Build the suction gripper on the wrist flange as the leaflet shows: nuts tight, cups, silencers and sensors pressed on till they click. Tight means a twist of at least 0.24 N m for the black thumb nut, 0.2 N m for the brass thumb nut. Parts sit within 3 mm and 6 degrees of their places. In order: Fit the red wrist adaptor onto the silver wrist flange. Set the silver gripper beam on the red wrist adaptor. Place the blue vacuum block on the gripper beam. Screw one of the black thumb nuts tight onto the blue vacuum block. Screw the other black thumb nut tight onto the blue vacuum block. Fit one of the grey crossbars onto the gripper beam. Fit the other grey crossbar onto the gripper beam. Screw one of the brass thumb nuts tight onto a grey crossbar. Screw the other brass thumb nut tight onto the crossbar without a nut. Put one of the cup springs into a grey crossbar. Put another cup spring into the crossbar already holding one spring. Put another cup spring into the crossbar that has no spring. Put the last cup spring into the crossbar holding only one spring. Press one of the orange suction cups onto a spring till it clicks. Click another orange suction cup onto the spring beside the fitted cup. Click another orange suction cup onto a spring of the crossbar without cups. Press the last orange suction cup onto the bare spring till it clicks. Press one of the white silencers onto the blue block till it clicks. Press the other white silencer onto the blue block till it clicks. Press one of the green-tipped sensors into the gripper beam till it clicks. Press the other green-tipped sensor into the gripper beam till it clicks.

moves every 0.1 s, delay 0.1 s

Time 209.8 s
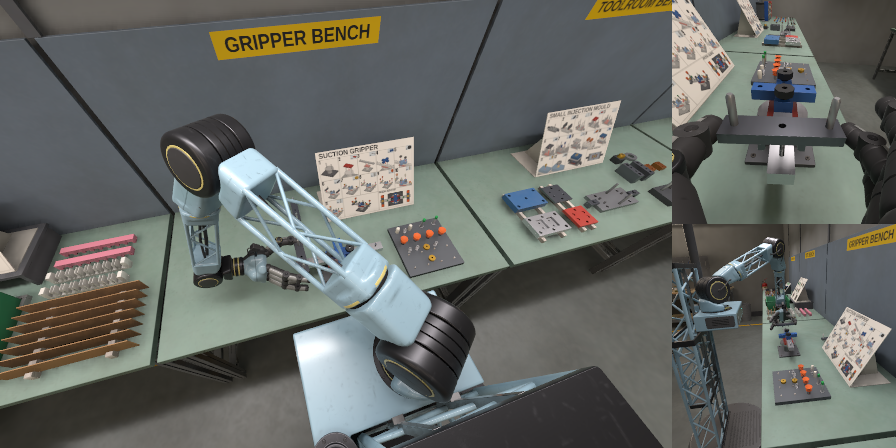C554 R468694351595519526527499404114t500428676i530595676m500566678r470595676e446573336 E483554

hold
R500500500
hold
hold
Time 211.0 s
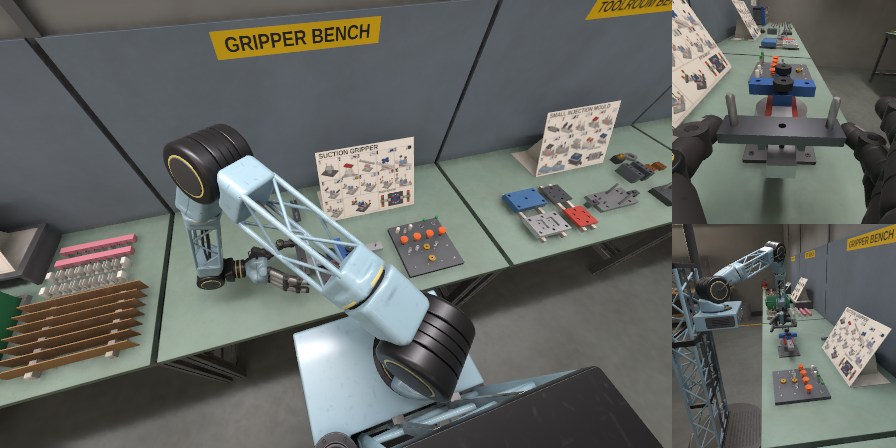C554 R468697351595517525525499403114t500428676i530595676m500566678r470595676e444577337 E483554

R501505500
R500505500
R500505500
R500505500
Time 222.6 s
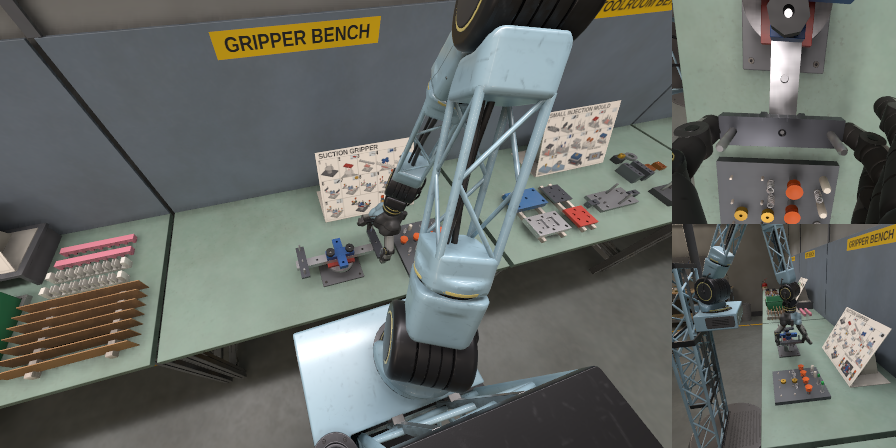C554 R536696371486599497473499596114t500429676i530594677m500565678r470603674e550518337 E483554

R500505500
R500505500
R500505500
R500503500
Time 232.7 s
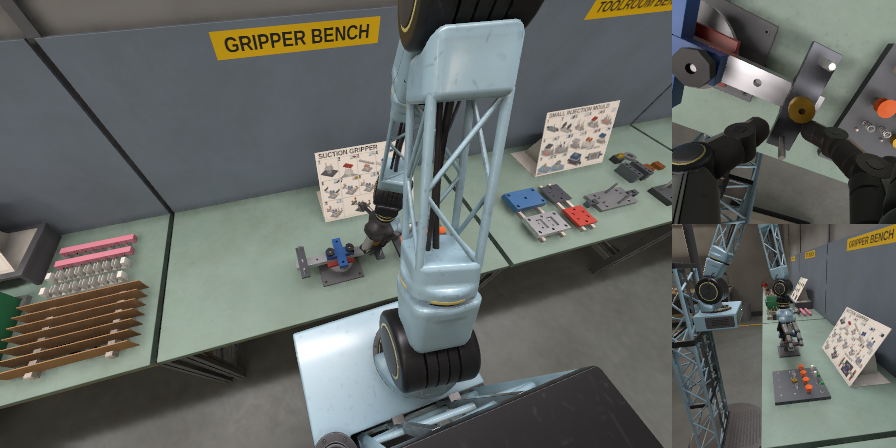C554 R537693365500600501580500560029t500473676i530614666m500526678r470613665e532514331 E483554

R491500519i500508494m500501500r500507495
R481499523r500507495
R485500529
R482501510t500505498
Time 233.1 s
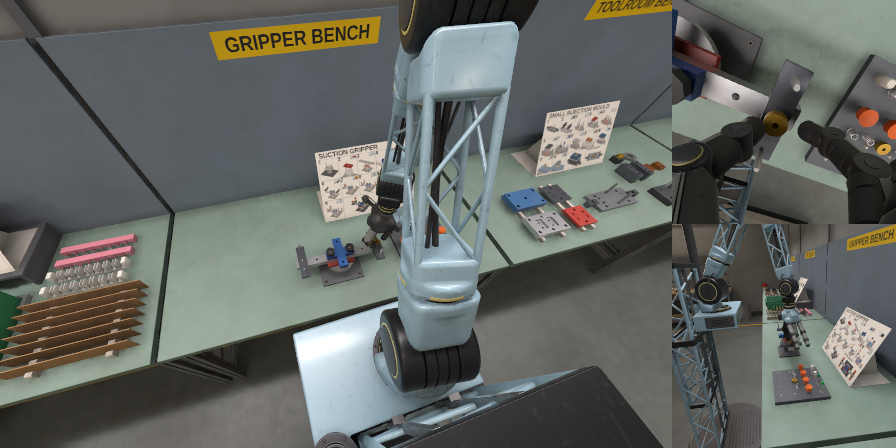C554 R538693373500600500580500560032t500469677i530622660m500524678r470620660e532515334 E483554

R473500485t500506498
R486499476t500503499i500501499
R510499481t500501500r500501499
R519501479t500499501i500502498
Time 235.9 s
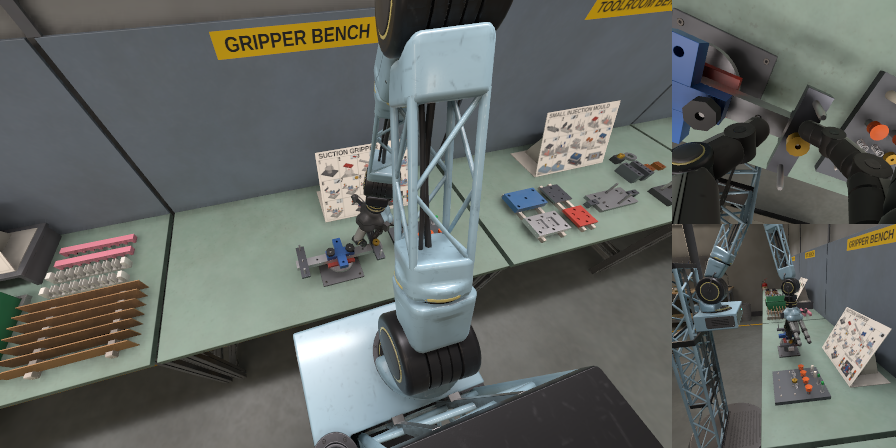C554 R530693372500600500580499560030t500473675i530623658m500526679r470624657e526515333 E483554

R515500473m500495499
R519499491m500493498
R528500515m500493498
R515501524m500498500
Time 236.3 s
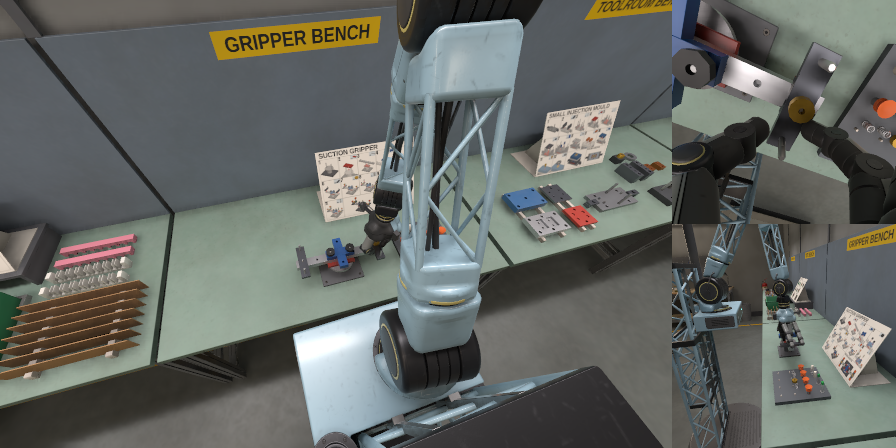C554 R537693365500600501580500560029t500473675i530623658m500526678r470624657e532514331 E483554

R490500518m500501500
R481499522t500501500
R485501529m500501500
R481502511t500505500
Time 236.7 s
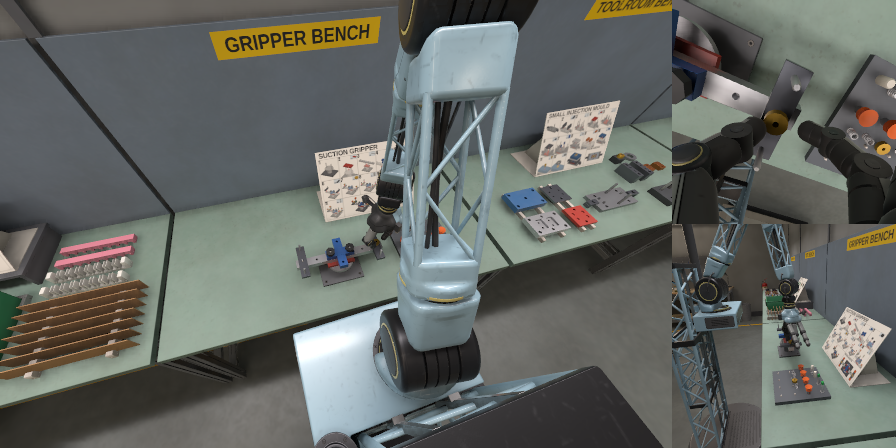C554 R538693373500600500580500560032t500469676i530623658m500524678r470624657e531515334 E483554

R473501486
R486499476t500503500
R510499480t500500499
R519500478t500499500
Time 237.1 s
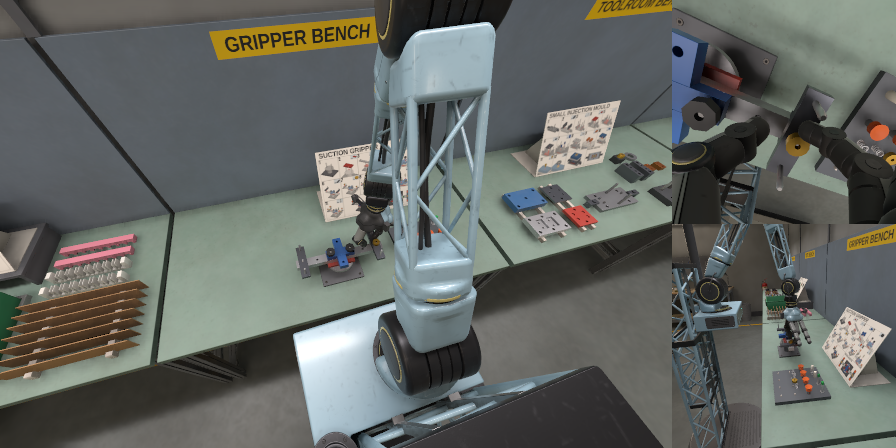C554 R530693372500600500580499560029t500474676i530623658m500526678r470624657e526515333 E483554

R515500473m500495499
R519500491m500494499
R528500515m500493499
R515501524m500498500
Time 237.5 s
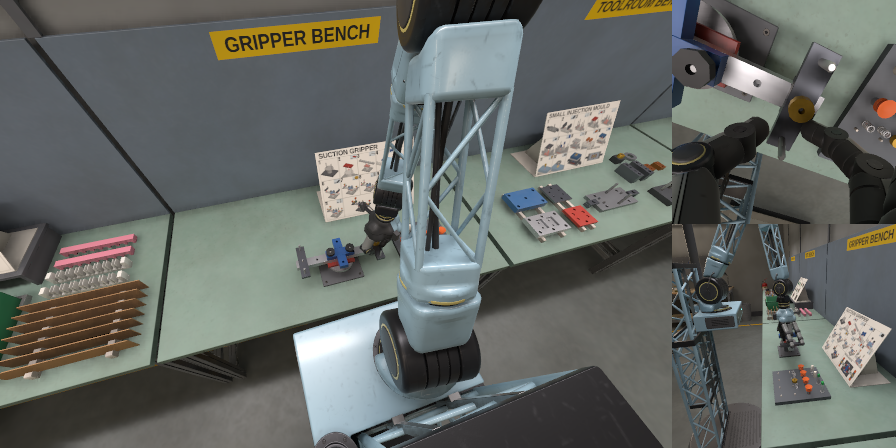C554 R537693365500600501580500560030t500473676i530623658m500526678r470624657e532514331 E483554

R490500518m500501500
R480499522m500501500
R485501529t500504499e491506509
R481501510t500505499e489502502
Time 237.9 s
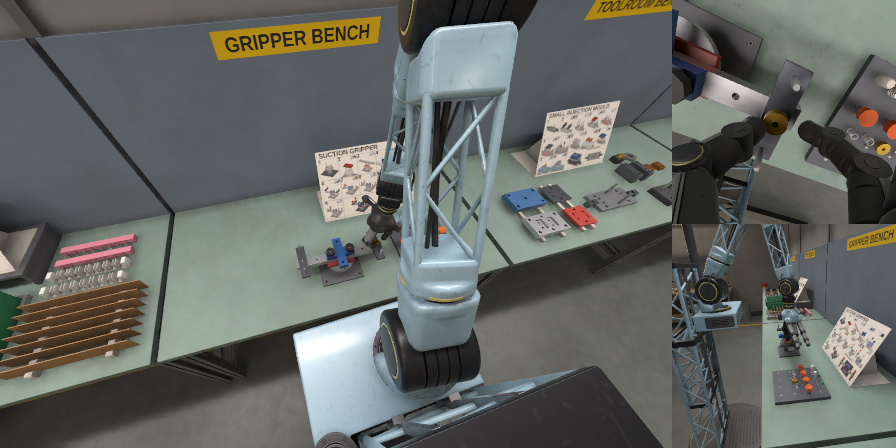C554 R538693373500600500580500560032t500469677i530623658m500525678r470624657e531515334 E483554

R473500485t500506498e485497492
R486499476t500502499e494495490
R510500481
R520501479
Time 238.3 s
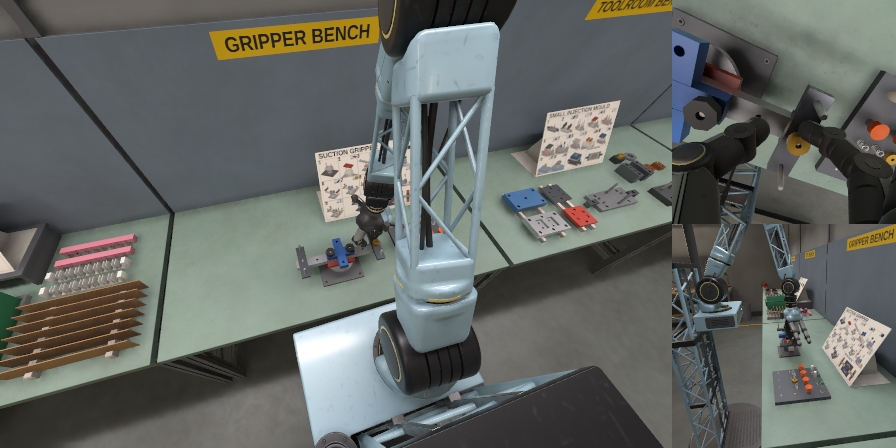C554 R530693372501600500580499560029t500474675i530623658m500526678r470624657e527515333 E483554

R515500472t500499500
R519499490m500494499
R527500514m500493499
R511501522m500498500
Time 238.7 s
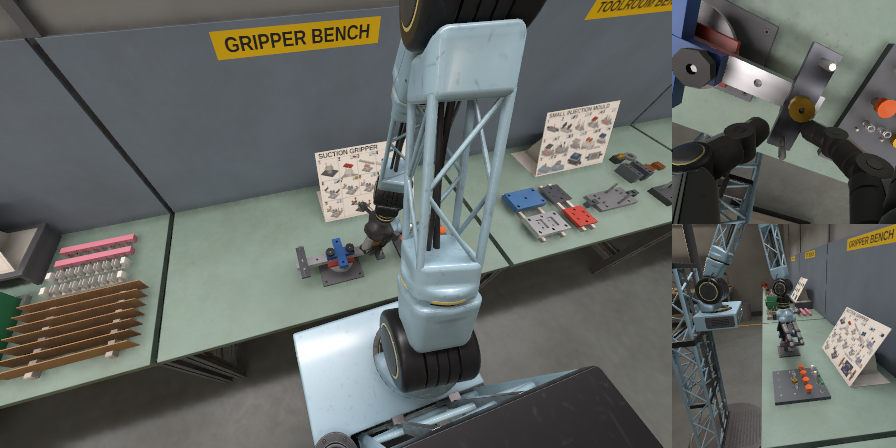C554 R537693365500600501580500560030t500473675i530623658m500526678r470624657e533513331 E483554

R484501512m500501500
R477499505
Rm500501500
Rt500501500
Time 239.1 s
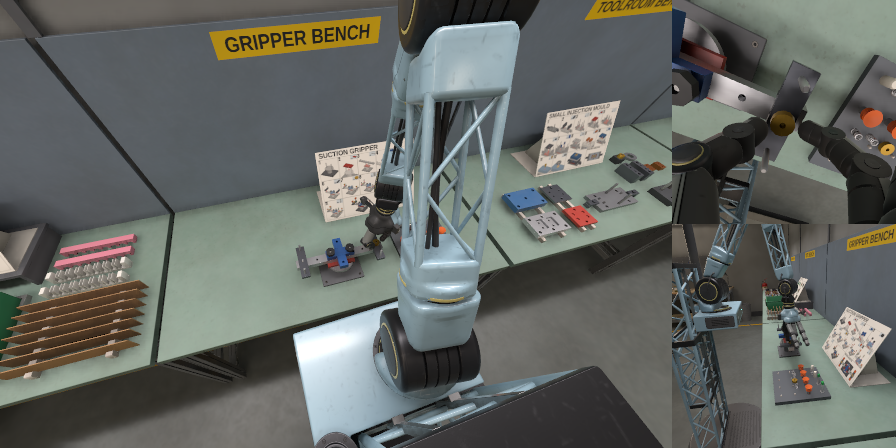C554 R536693370500600500580500560029t500472675i530623658m500525678r470624657e532515333 E483554

hold
hold
R499500500
hold
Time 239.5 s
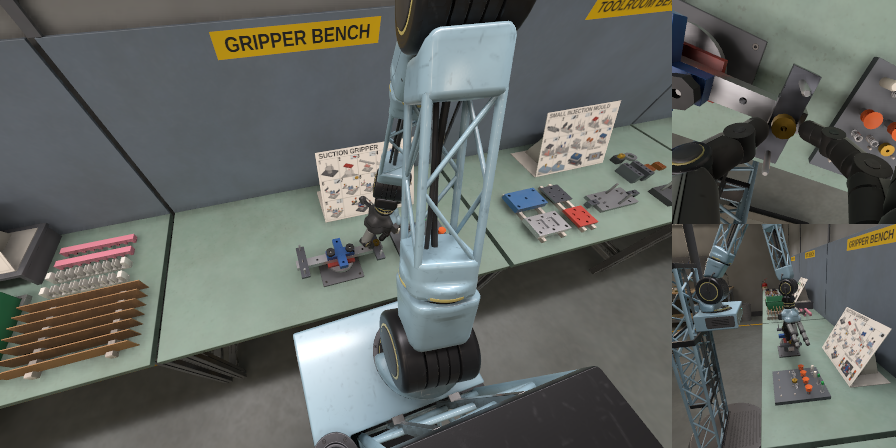C554 R536693370500600500580500560029t500473675i530623658m500525678r470624657e531515332 E483554

R499500500
hold
hold
hold
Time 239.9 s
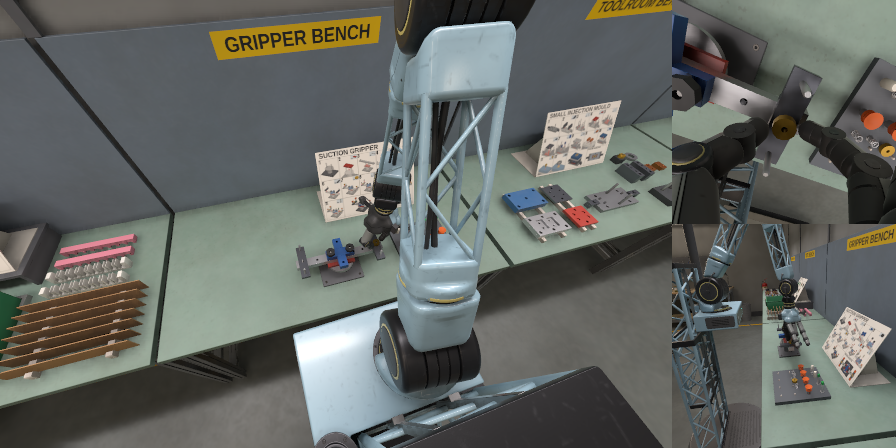C554 R535693370500600500580500560029t500473675i530623658m500525678r470624657e530515332 E483554

R503501502500501500500
R506501507
R504500517500501500500
R498500523t500501500
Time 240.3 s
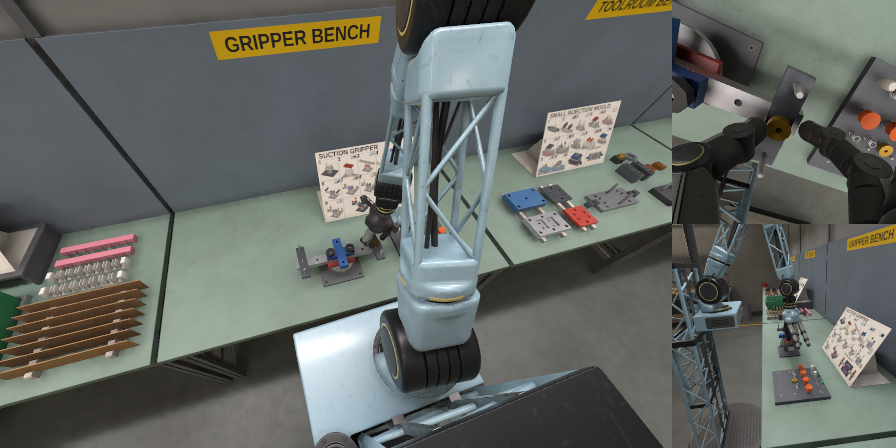C554 R537694372500600500581500559031t500470676i530623658m500525678r470624657e531515333 E483554

R482501508
R472501486t500506499
R487499477t500502500
R510499480
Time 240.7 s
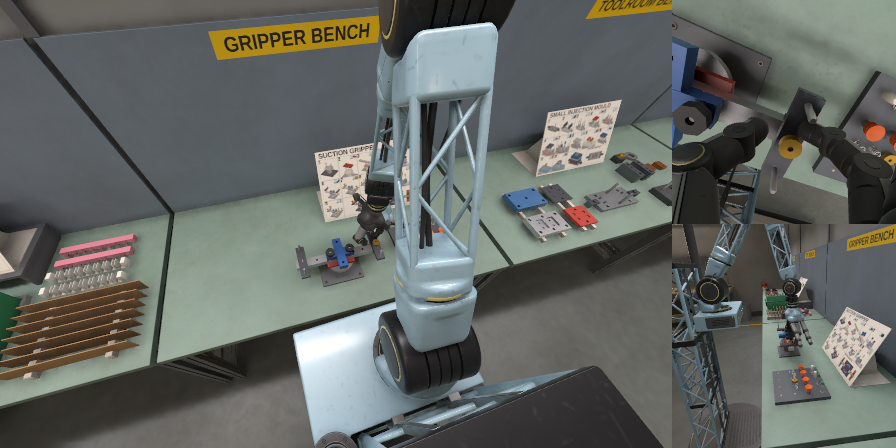C554 R529694372500600500581500559029t500473676i530623658m500525678r470624657e526516334 E483554

R519500478
R515500473m500495499
R519500490m500493498
R527501514m500493498
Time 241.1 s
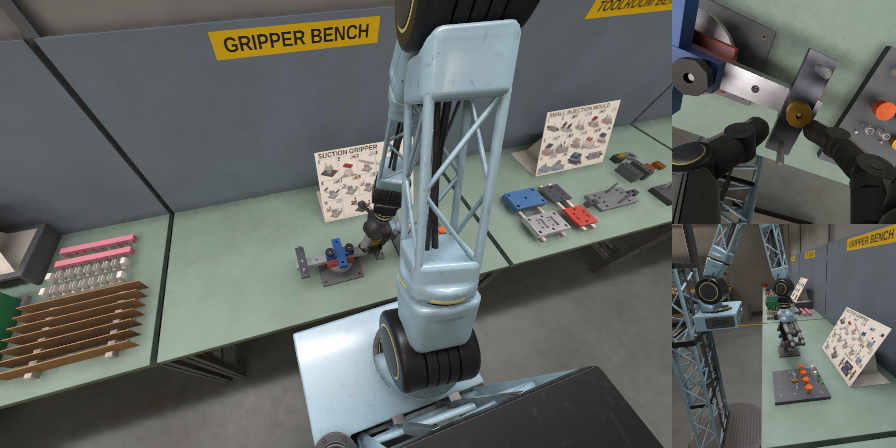C554 R535693364500600500581500559031t500473676i530623658m500528679r470624657e530514331 E483554

R515501524m500498500
R491500519m500501500
R481499523
R488500529t500505499m500501500
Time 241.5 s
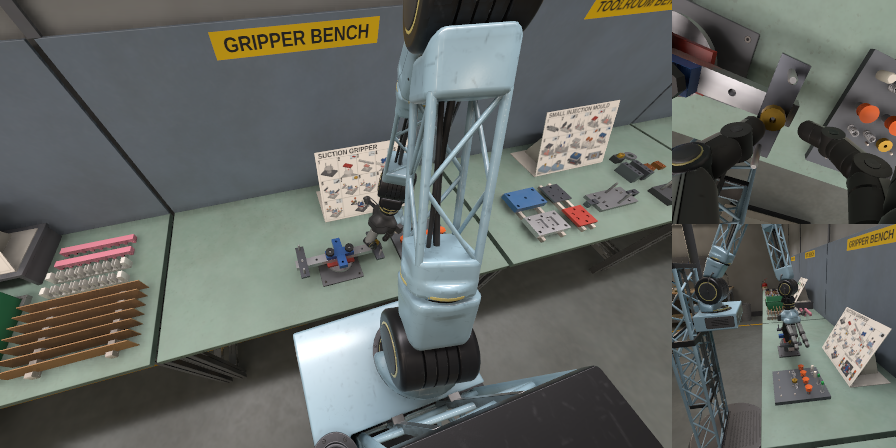C554 R538694372500600500581500559032t500469677i530623658m500524678r470625657e533515334 E483554

R493501518t500506498
R490500500
R485499490t500505498
R485499490t500501500
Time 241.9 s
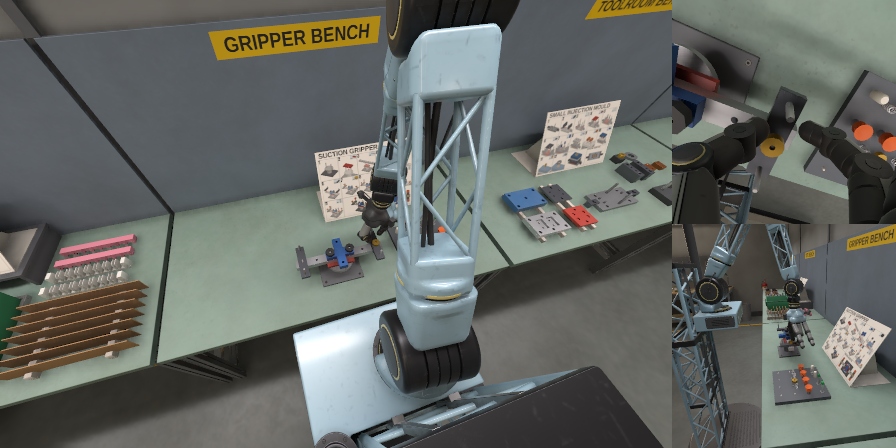C554 R533694376500600500581500558028t500474675i530623658m500525678r470625657e528517335 E483554

R486500490t500499500
R489500490t500498501
R503500488
R518500486
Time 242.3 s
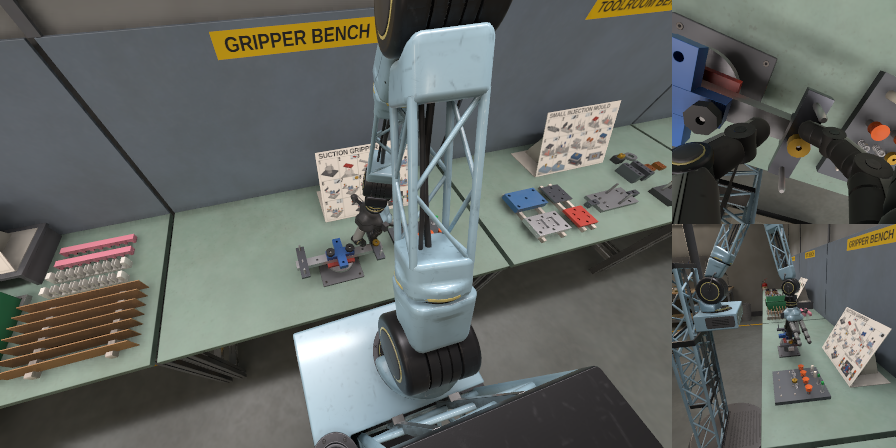C554 R529694372500600500581500559028t500474675i530623658m500525678r470624657e525516333 E483554

R519500478
R514500473
R519500490m500493499
R528501513m500492499
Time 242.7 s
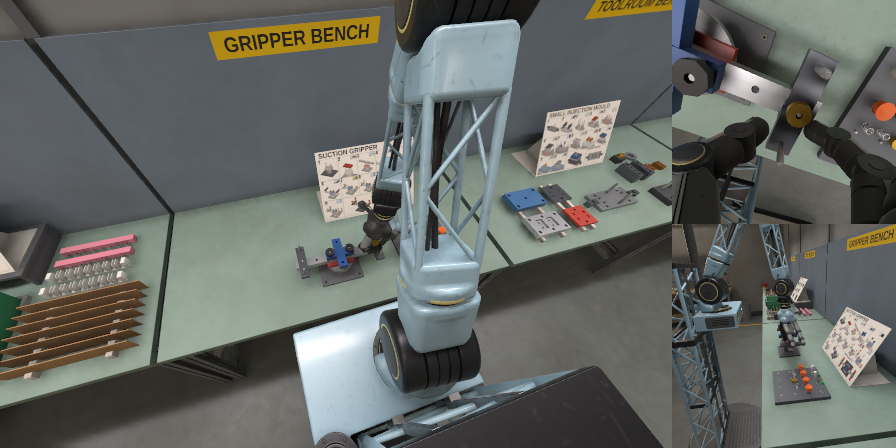C554 R535694364500600500581500559032t500473676i530623658m500528679r470624657e530514331 E483554

R514501523m500498500
R490500519
R481499523m500501500
R488500530t500504499
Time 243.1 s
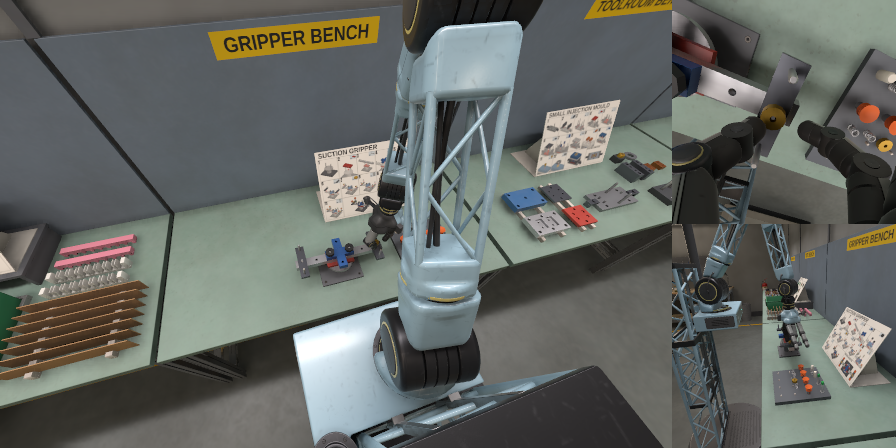C554 R538693372500600500581501559031t500470677i530623658m500524678r470625657e533515334 E483554

R493501519
R490501501t500506499
R485500490t500502500
R485500489
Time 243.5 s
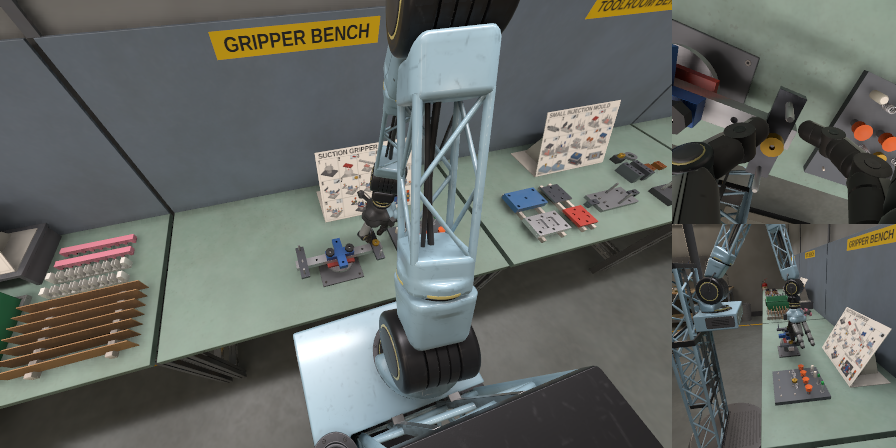C554 R533694376500600500581500559028t500473676i530623658m500525678r470625657e528517335 E483554

R486500489t500499500
R488499489
R503499489
R518500487
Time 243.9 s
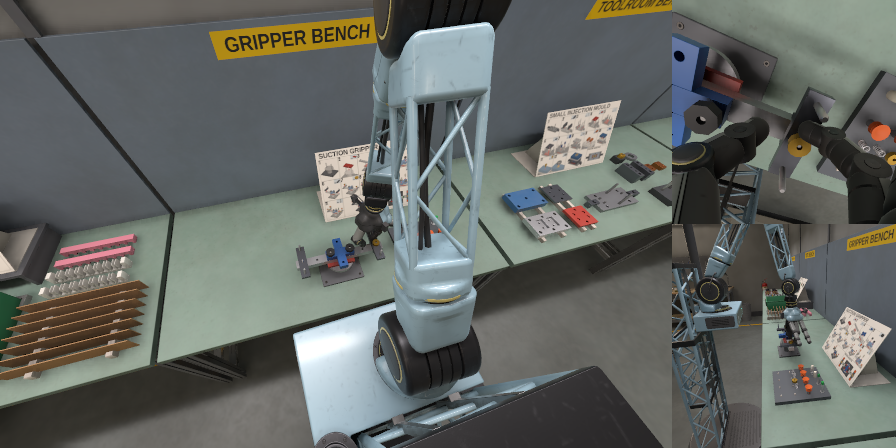C554 R528694372500600500581500559029t500473676i530623658m500525678r470624657e525516333 E483554

R519501478
R515501470m500499500
R521501488m500494499
R528500514m500493499
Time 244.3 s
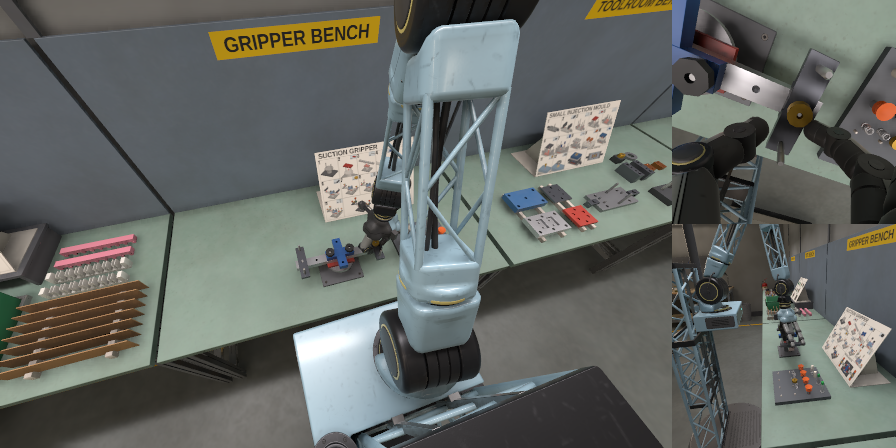C554 R535694364500600500581500559032t500473676i530623658m500528679r470624657e530514331 E483554

R514501524m500498500
R490501519
R481499523
R488500530t500504500
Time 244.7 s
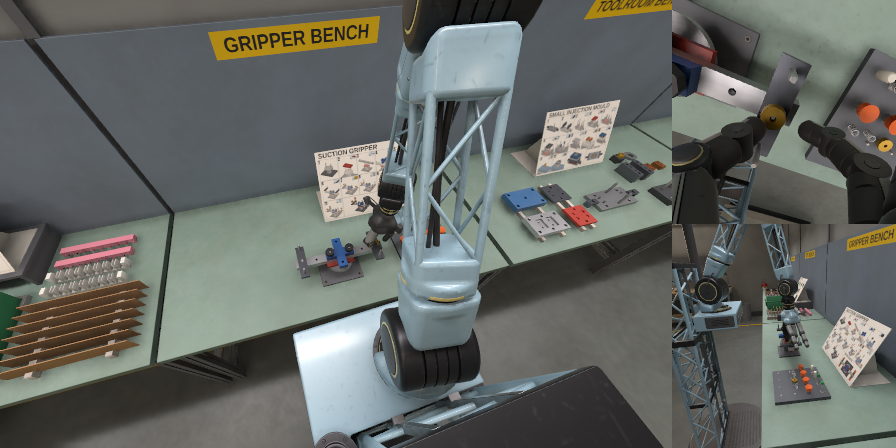C554 R538693372500600499581501559032t500470676i530623658m500525678r470625657e533515334 E483554

R493501518t500505499
R490501500
R485500490
R485500489t500501500
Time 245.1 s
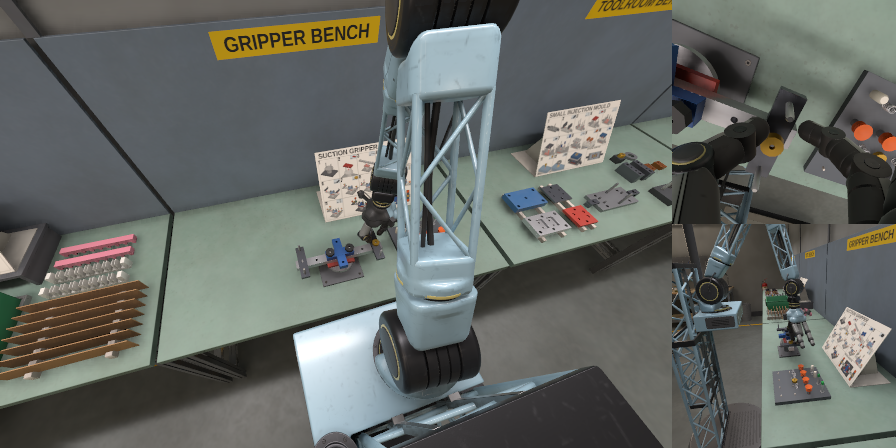C554 R533694376500600500581500559028t500473676i530623658m500525678r470625657e528517335 E483554

R486500490t500499500
R488500490
R503500489
R518500486
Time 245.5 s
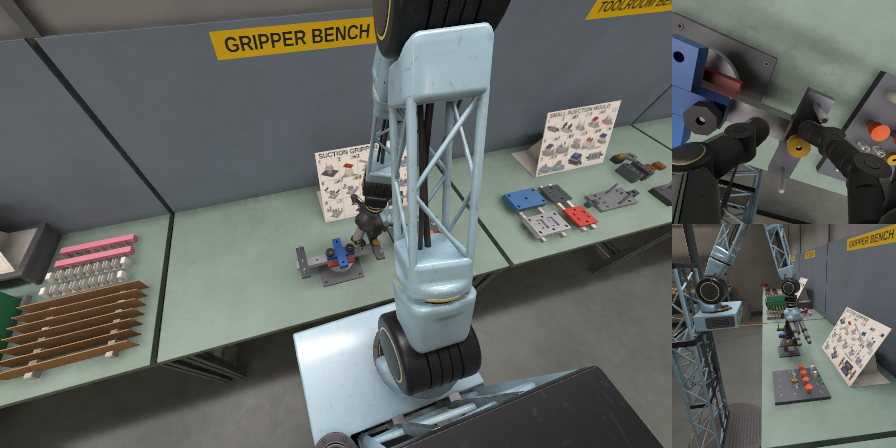C554 R528694372500600500581500559028t500473676i530623658m500525678r470625657e525516333 E483554

R519500478m500501500
R518500468m500504501
R523501484
R528501512m500493498
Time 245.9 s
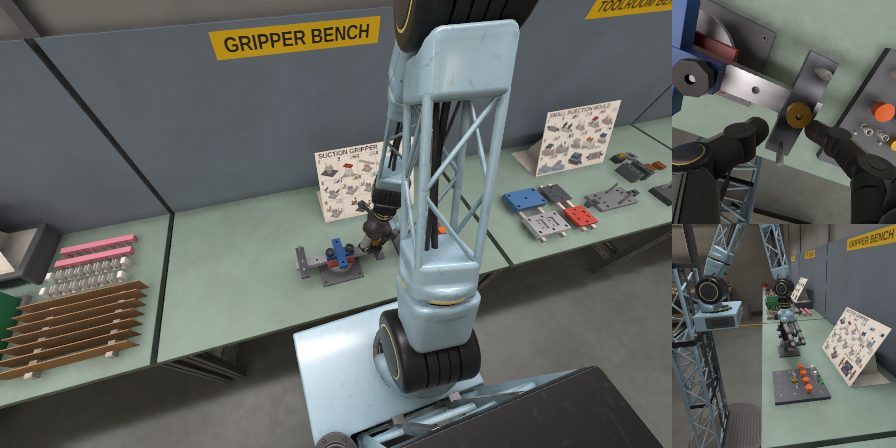C554 R535693364500600501581500559033t500473676i530623658m500529679r470624657e529514331 E483554

R510501522
R485501513m500499500
R477501506502500498500
R487503504503500497500m500499500
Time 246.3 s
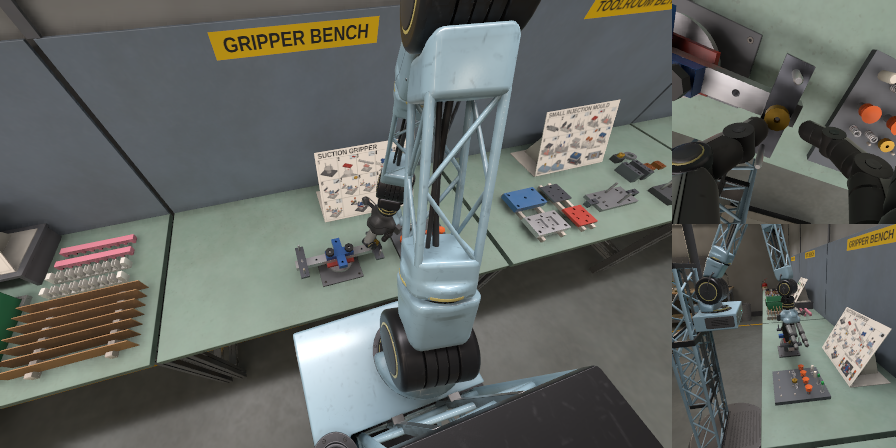C554 R536694371500600500581500559030t500472676i530623658m500525678r470625657e532515333 E483554

R499502501502500498500t500499500m500495500
Rm500495500
Rm500495500
Rt500501500m500498499
